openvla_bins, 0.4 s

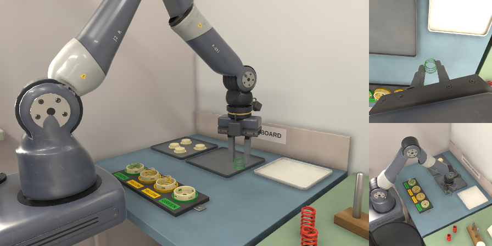R 155 100 812, 5 97 23, 88 7 -47, 31. Base. Camera 365, -4 -97 -23

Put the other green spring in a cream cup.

62 135 91 128 128 128 66 128 128 128
